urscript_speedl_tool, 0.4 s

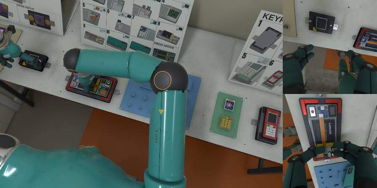R -192 888 368, 4 99 15, 29 -15 94, 17, tips 0 -19 132, 12 15 131, -12 15 131. L -441 808 398, 1 100 0, 99 -1 -16, 88, tips 0 55 146, 12 -50 147, -12 -50 147. Base. Camera 1794, -1 94 33, 100 1 0

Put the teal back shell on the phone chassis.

speedl(in_tool([-0.192, -0.014, -0.040, 0.05, -0.01, 0.00]), a=5) # right
rq_move(224) # right
set_thumb([0.000, 0.000, 0.000]) # right
set_index([0.000, 0.000, 0.000]) # right
set_middle([0.000, 0.000, 0.000]) # right
speedl(in_tool([0.028, 0.207, 0.024, 0.00, 0.01, -0.47]), a=5) # left
rq_move(91) # left
set_thumb([0.000, -0.006, 0.000]) # left
set_index([0.000, 0.010, 0.000]) # left
set_middle([0.000, 0.010, 0.000]) # left
set_base([0.000, 0.000, 0.000])
